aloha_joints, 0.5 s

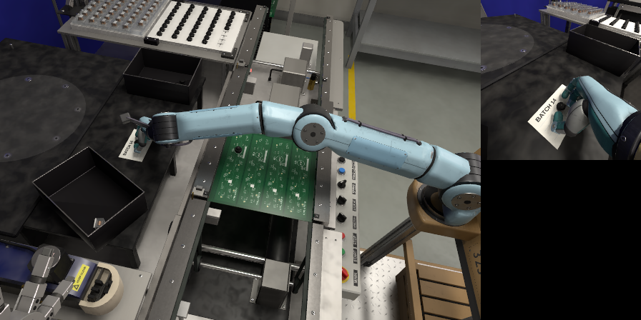R joints 4 75 26 32 110 -52 -68, 1173 -105 10, 45 14 -88, 30 -95 0, 19, tips 17 23 106, 17 71 108, 6 44 74, -10 41 66, -21 39 59. Torso joints 521. Camera 765 599 867, 6 -64 -77, -98 -19 8
[0.078, 1.310, 0.458, 0.564, 1.920, -0.906, -1.179, 0.20, 0.017, 0.023, 0.106, 0.017, 0.071, 0.108, 0.006, 0.044, 0.074, -0.010, 0.041, 0.066, -0.021, 0.039, 0.059, 0.521]

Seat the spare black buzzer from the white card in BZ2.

[0.076, 1.324, 0.454, 0.564, 1.912, -0.897, -1.166, 0.20, 0.017, 0.023, 0.106, 0.017, 0.071, 0.108, 0.006, 0.043, 0.074, -0.010, 0.041, 0.066, -0.021, 0.039, 0.060, 0.521]
